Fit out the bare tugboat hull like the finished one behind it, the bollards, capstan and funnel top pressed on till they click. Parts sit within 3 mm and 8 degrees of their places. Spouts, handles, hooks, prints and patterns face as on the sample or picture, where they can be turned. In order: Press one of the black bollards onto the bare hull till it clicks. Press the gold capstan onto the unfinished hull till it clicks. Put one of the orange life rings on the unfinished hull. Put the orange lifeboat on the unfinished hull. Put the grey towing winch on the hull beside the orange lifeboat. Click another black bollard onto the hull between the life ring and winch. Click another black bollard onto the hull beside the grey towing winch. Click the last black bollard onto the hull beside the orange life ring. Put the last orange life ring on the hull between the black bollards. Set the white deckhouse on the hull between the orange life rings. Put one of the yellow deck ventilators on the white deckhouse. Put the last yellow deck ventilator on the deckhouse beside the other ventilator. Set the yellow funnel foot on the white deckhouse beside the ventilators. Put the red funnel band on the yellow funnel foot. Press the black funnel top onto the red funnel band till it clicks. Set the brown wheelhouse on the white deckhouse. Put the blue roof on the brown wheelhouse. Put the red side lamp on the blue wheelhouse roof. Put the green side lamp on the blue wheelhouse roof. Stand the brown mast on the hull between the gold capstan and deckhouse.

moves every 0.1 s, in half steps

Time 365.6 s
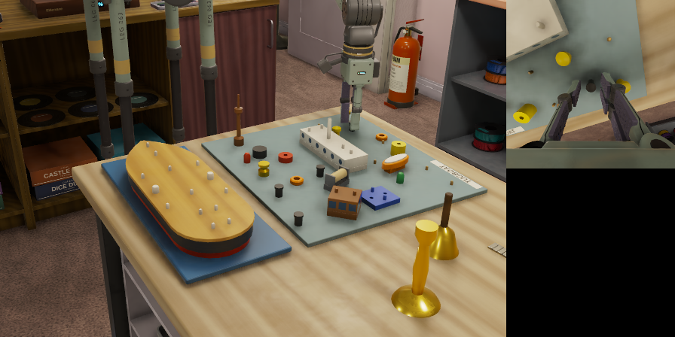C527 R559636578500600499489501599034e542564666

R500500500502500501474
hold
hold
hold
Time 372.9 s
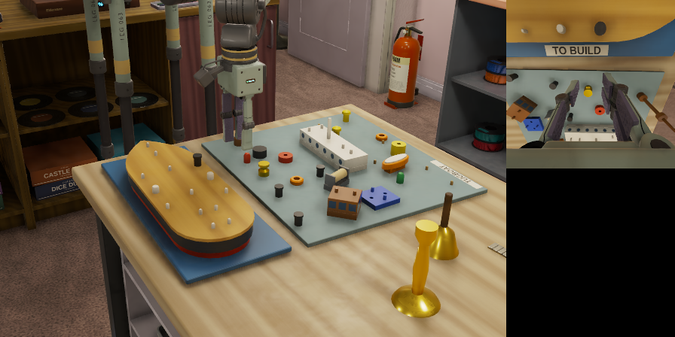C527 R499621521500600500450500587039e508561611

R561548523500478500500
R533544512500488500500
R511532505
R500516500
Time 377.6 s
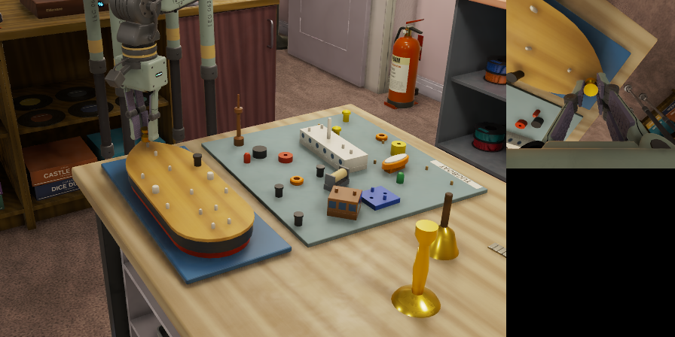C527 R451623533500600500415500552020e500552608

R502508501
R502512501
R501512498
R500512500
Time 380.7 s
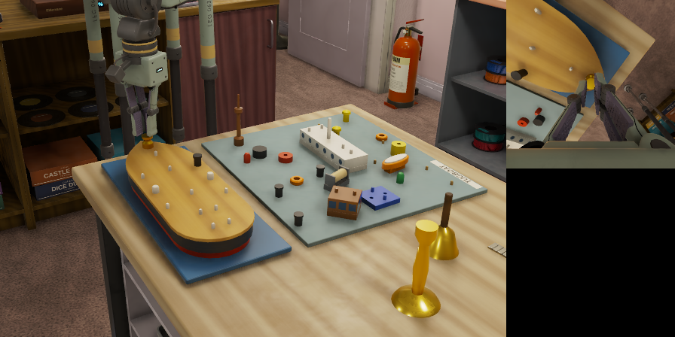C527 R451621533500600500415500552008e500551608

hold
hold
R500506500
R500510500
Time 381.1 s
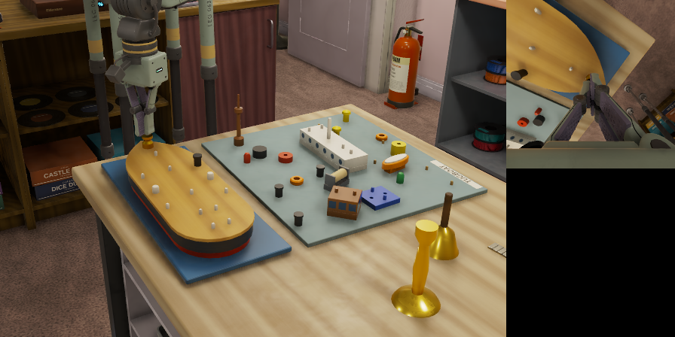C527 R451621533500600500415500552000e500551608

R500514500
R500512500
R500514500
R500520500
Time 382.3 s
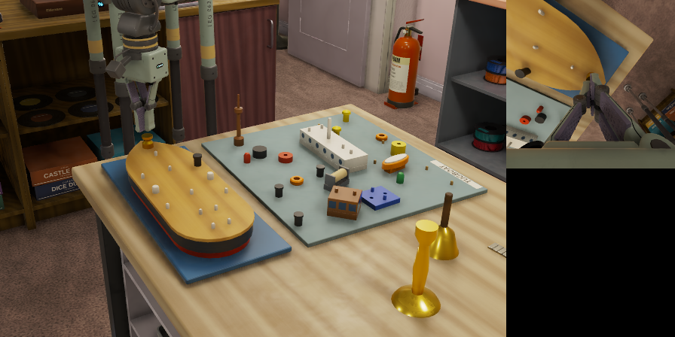C527 R451619533500600500415500553000e500550609

R555450514e536494528
R582466520500498500540e552496541
R604476527500496500540e567512548
R609484530500496500540e566514553
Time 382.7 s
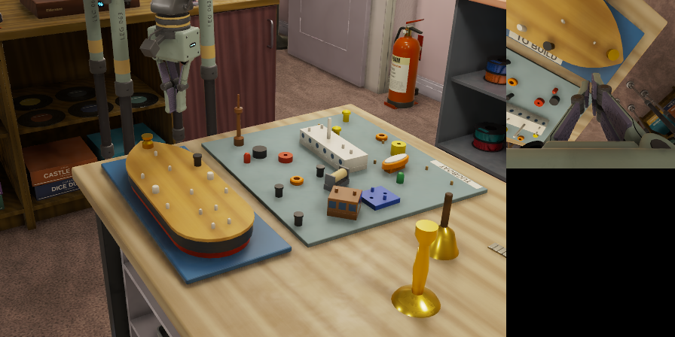C527 R469610538500600499414500550007e510550616

R611494532502496501540e561512554
R609498530
R612502530501496498500
R614504531
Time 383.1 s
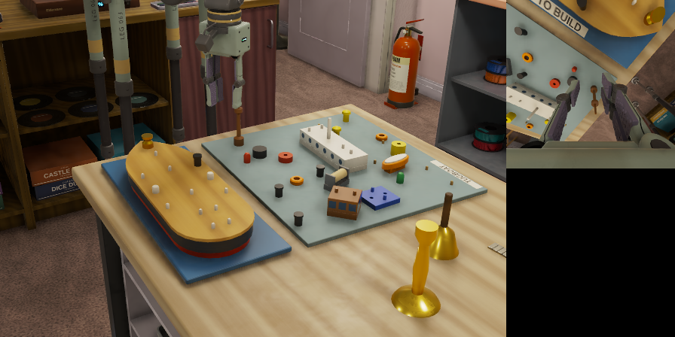C527 R492610544500600500412500548041e522552627

R611508532500496500500
R614510531500496500500
R614512531
R612512530501496498500
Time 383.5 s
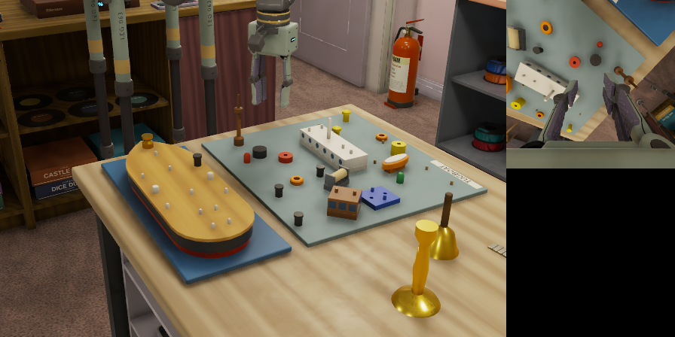C527 R515612550500600500411500546043e530554638

R612514530
R612518530500496500500
R612522530500496500500
R609522530
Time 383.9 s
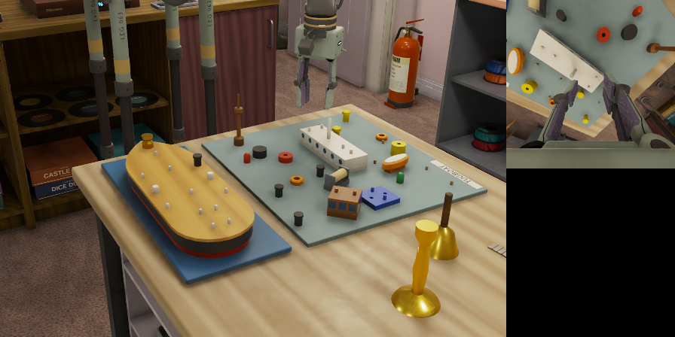C527 R538616556499600500410500544043e534557646

R609524530501498498500
R609528530501496498500
R606534528
R604538527498496499500
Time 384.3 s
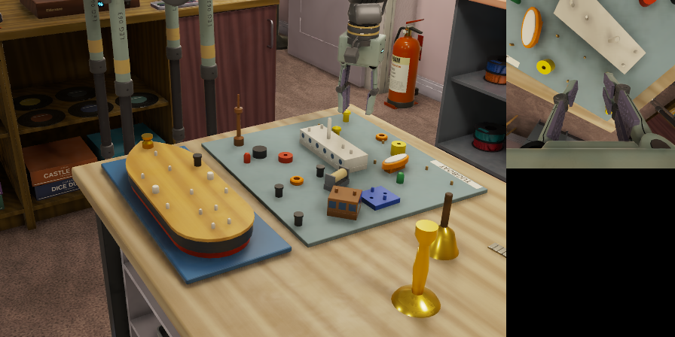C527 R560622562500600500409499542043e537562649

R592546524
R577552521
R545550512501498498500
R517538504
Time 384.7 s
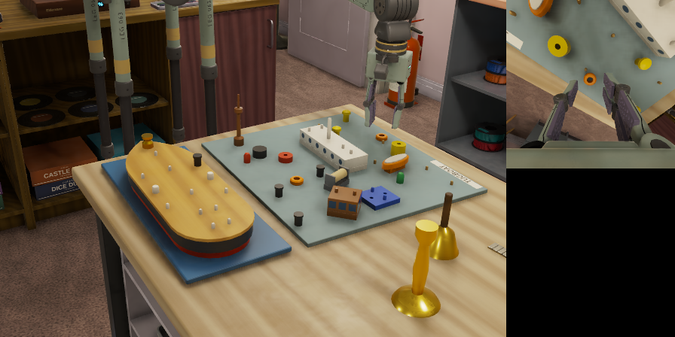C527 R573631565499600500409499540043e538568648

R503522499
R500508500
hold
hold
R500512500
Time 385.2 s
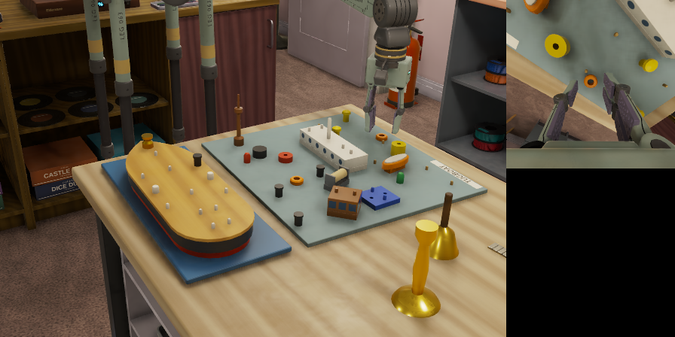C527 R574633565500600500408500540043e538570648

R500522500
R500528500
R500520500
R500512500
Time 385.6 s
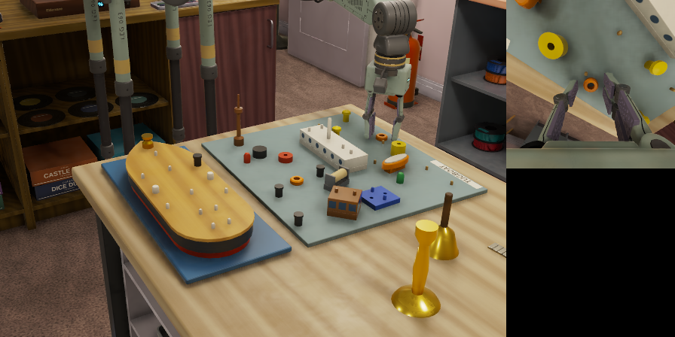C527 R574638565500600500408500540043e538572648

hold
hold
R498498499500500500472
hold
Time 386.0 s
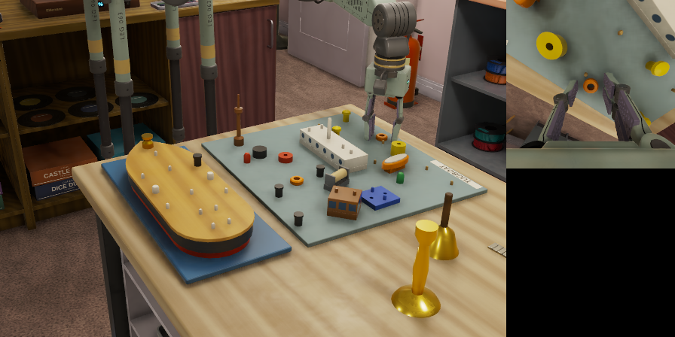C527 R573638565500600500408500540041e538572648

hold
hold
hold
hold
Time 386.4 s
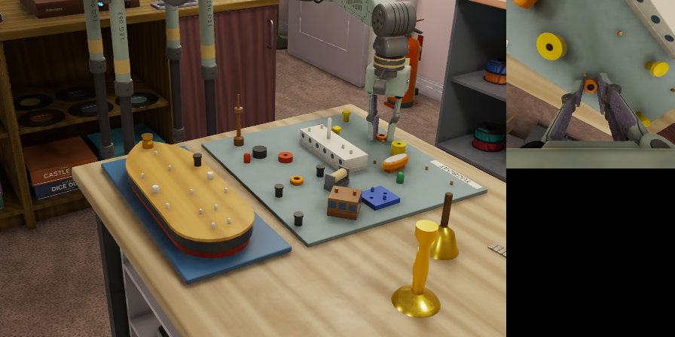C527 R573638565500600500408500540024e538572648

hold
hold
hold
R500488500
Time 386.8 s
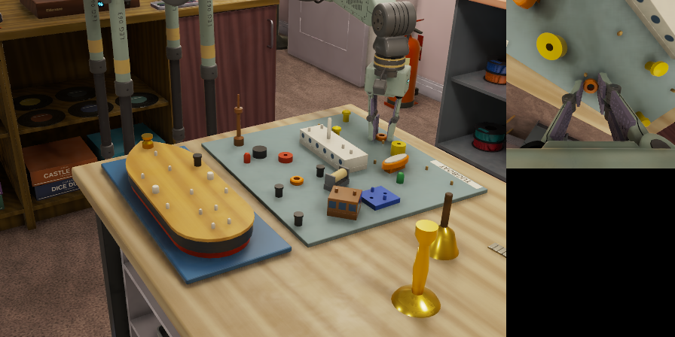C527 R573638565500600500408500540024e538572648

R500476500
R500458500
R502452501
R502454501
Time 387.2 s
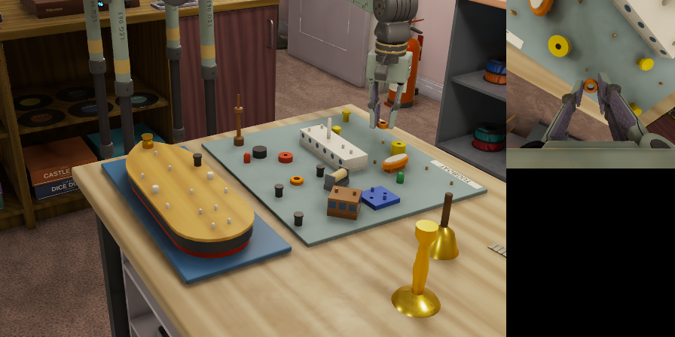C527 R574630565500600500408500540024e538568648

R500462500
R498478499
hold
hold
hold
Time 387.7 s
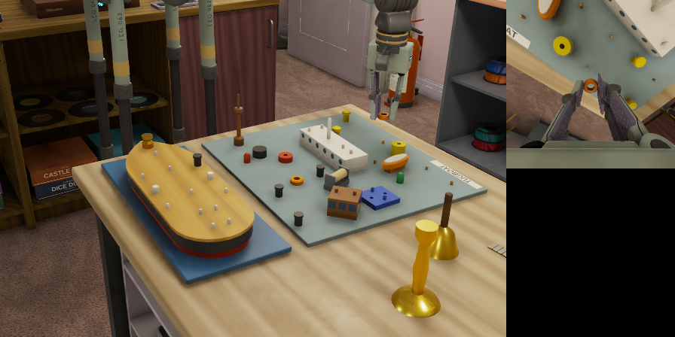C527 R573626565500600500409500540024e537566648

B507497500
B518491500
R501502498 B531485501
B542479501
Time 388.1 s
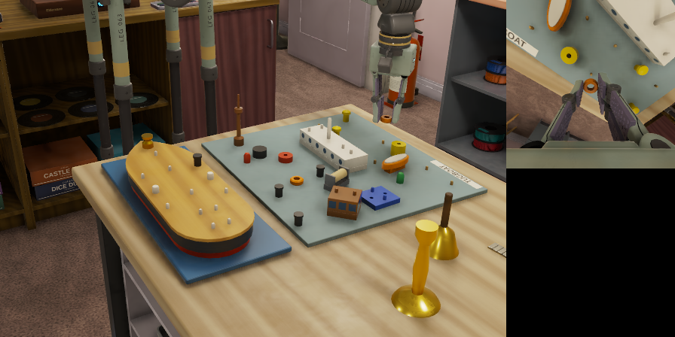C527 R574626559500600500408500540024e538566642

B551475501
B556472500
B559472501
B557473501
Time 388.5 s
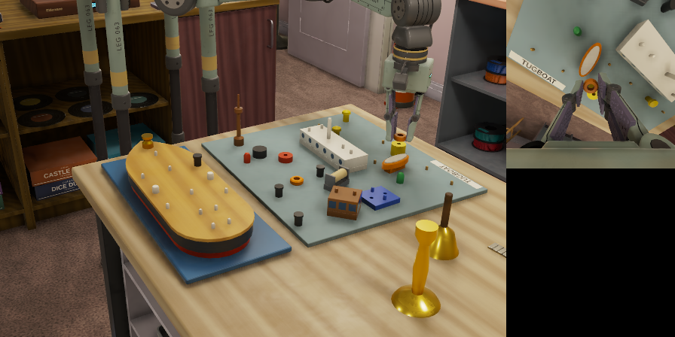C527 R577626534500600500408500540024e541566617

B551475501
B543478500
B533484500
B521490500
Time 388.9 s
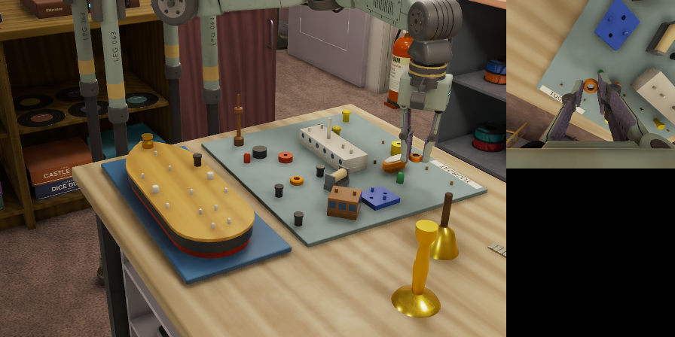C527 R580626513500600501408500540024e543566596

hold
hold
hold
hold
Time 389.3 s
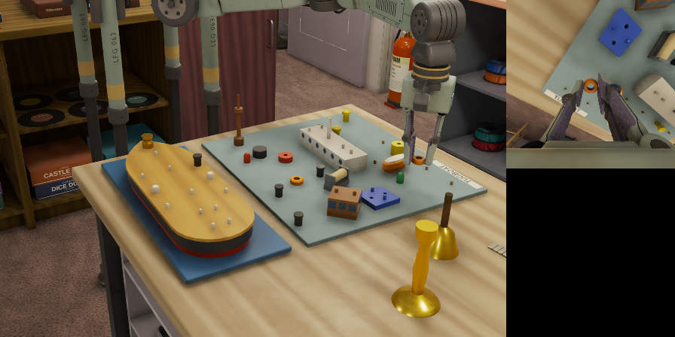C527 R580625512500600500408500540024e543566594

hold
hold
hold
hold
R476498494500502500500
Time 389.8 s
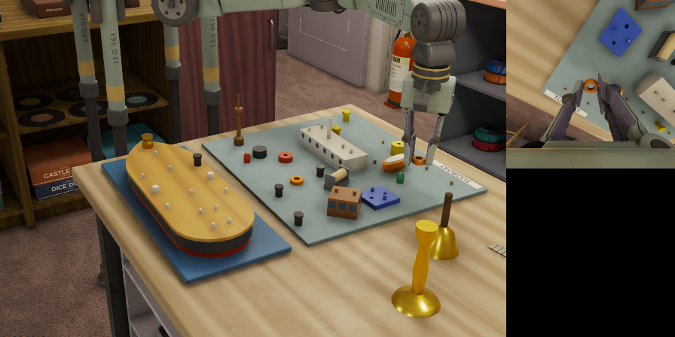C527 R580626512500600500408500540024e544566594

R448494488500504500500
R418490483500508500500
R400488481500510500500
R391488477500512500500
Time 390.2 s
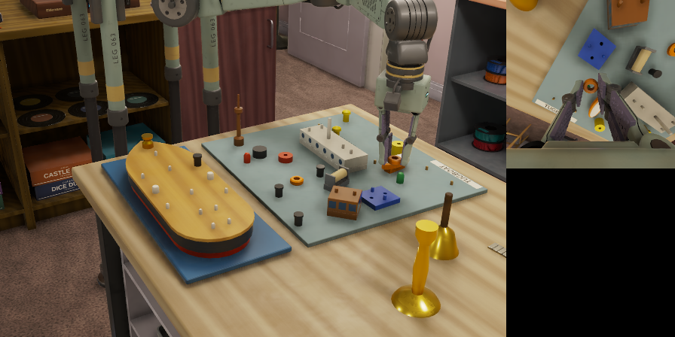C527 R565624508501600500410501544024e544563596

R388488475499512502500
R383488474501512503500
R383488474501510503500
R385488475502510501500
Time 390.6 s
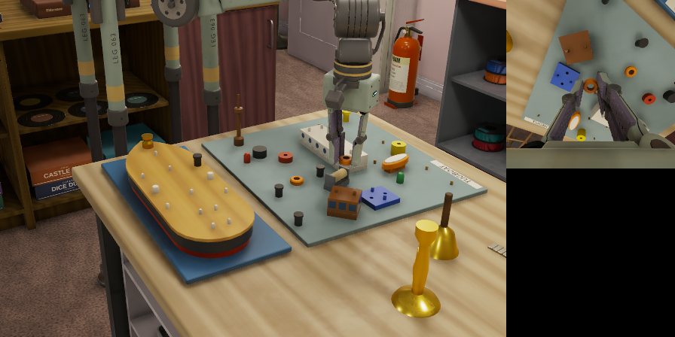C527 R542622504500600500414500551024e542560594

R385488475500510500500
R385490475500512500500
R387490476499512502500
R385492475501512503500
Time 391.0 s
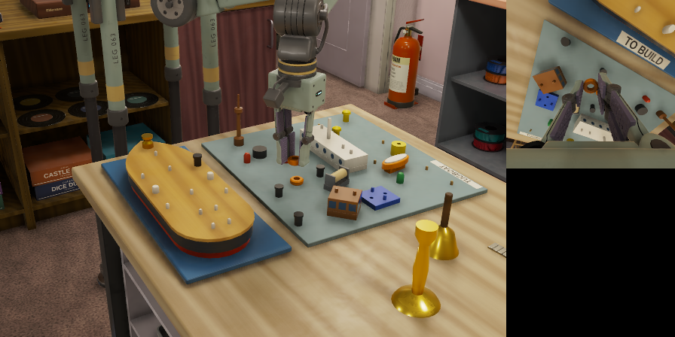C527 R518619499500600500418501558024e538557587

R387492476502510501500
R385492475500512500500
R387494476500512500500
R385496475499512502500
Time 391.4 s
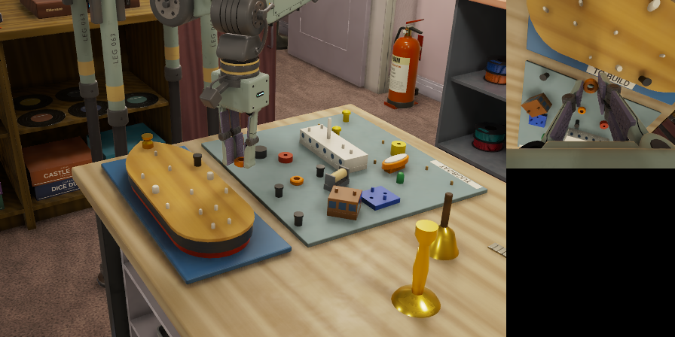C527 R495618494501600500423500564024e532556576

R385498475499510502500
R388500475500510500500
R391504477500510500500
R406510479500510500500
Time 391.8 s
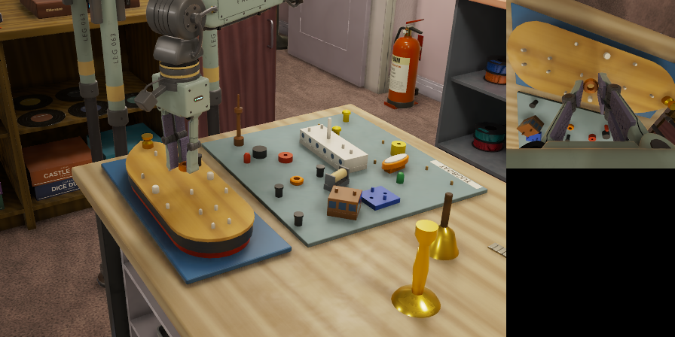C527 R471618489501600500428500570024e521555564

R429516485499508502500
R456522490
R482526495
R496518499
